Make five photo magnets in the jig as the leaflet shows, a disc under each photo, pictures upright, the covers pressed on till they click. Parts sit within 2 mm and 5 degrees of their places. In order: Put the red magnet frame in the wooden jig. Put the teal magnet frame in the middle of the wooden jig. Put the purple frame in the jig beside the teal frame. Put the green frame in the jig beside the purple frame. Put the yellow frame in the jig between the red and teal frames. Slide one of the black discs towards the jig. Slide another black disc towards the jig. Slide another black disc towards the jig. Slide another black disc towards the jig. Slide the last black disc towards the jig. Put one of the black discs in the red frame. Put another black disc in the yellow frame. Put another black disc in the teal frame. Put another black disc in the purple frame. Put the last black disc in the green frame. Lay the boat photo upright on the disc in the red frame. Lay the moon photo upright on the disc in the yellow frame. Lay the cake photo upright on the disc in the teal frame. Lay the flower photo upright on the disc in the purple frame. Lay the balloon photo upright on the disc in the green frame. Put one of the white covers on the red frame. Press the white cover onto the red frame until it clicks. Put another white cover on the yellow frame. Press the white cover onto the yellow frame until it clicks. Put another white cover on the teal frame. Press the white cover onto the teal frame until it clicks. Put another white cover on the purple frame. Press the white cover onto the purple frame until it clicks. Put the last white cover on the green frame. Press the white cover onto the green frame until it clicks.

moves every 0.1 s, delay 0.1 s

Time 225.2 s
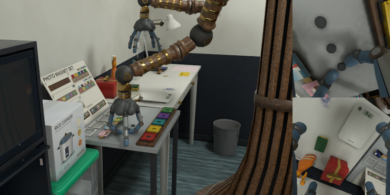C518 R498584760500600500447500415195t500390679i609500679m500609679r391500679e602522765 L477659605500600500600500509023t500521663i643500660m500479663r354500658e566550642

Lt500495500m500505500
Lt500498500m500502500
Lt500499499i502500498m500502499r502500502
Lt500499499i500500499m500502499r505500504
Li499500500r506500505
Lr506500505
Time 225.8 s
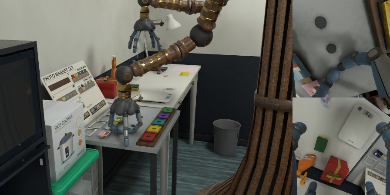C518 R498584760500600500447500415195t500390679i609500679m500609679r391500679e602522765 L477659605500600500600500509014t500517662i640500663m500483662r358500660e566550642

Li502500498
L501499499r503500502
L501494499i503500498
L501488499r501500501
L504480500
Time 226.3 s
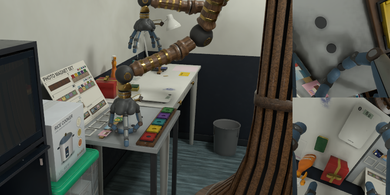C518 R498584760500600500447500415195t500390679i609500679m500609679r391500679e602522765 L477658605500600500600500509013t500517662i637500665m500483662r363500665e567550643

L510475500
L525479502
L539486503
L547493504
L549498503
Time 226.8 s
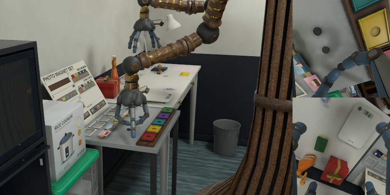C518 R498584760500600500447500415195t500390679i609500679m500609679r391500679e602522765 L489648606499600500600501509013t500517662i639500663m500483662r363500665e582546650

L546502503
L541504503
L528507502
L515510501
L505509499
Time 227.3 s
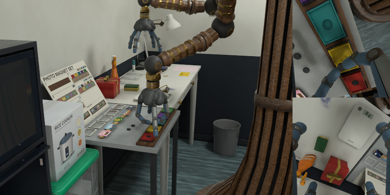C518 R498584760500600500447500415195t500390679i609500679m500609679r391500679e602522764 L509650608499600500600501509013t500517662i639500663m500483662r363500665e595541655

L501506499
hold
hold
hold
L501503499
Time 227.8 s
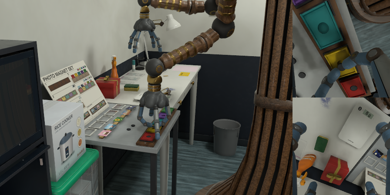C518 R498584760500600500447500415195t500390679i609500679m500609679r391500679e602522765 L510652608500600500600500509013t500517662i639500663m500483662r363500665e595542655

L501505499
L500505498
L500503498
hold
hold
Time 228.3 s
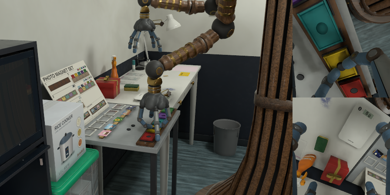C518 R498584760500600500447500415195t500390679i609500679m500609679r391500679e602522764 L510654608500600500600500509013t500517662i639500663m500483662r363500665e594542654

Li501500499
L500501499
Lt500501500i501500500m500499500
L500499499t500502500i501500499m500498500
L499492500t500503500m500497500
L495485501t500506500i503500497m500494500r497500497
L480484505i505500496r494500495
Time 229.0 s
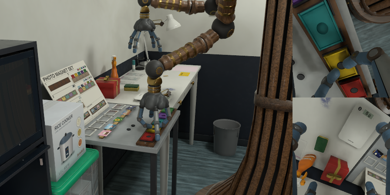C518 R498584760500600500447500415195t500390679i609500679m500609679r391500679e602522764 L510652609500600500600500509018t500519662i639500664m500481662r363500665e594542655

L464488509t500503501i506500495r493500494
L454494512m500498501r494500495
L451500513
L455508512i502500498r498500498
L463515509
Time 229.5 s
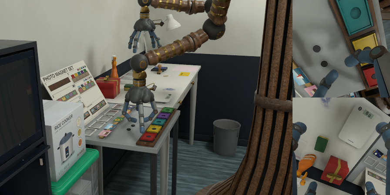C518 R498584760500600500447500415195t500390679i609500679m500609679r391500679e602522765 L488649615501600499600499509027t500523663i644500660m500477663r355500658e577545652

L479519506r499500499
L494518501
L501510500i503500497
hold
hold
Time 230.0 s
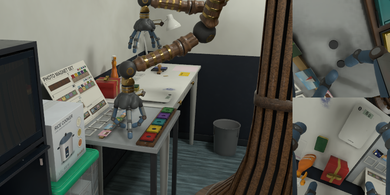C518 R498584760500600500447500415195t500390679i609500679m500609679r391500679e602522765 L480656617501600500600500509027t500523663i644500660m500477663r354500657e572546648

L500500499
L500501499
L500504499
L499507498
L499507498
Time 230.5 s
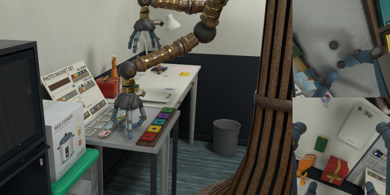C518 R498584760500600500447500415195t500390679i609500679m500609679r391500679e602522765 L480658617500600500600500509027t500523663i644500660m500477663r354500657e571547647

L500504498
L501502499
hold
hold
Lt500495500i502500498m500505500
hold
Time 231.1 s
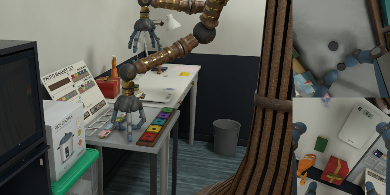C518 R498584760500600500447500415195t500390679i609500679m500609679r391500679e602522765 L480659617500600500600500509026t500523663i644500660m500477663r354500657e571547647

Lt500495500m500505500
Lt500496500m500505500
Lt500499499m500502499r502500502
Li501500499r505500504
Li499500500r506500505
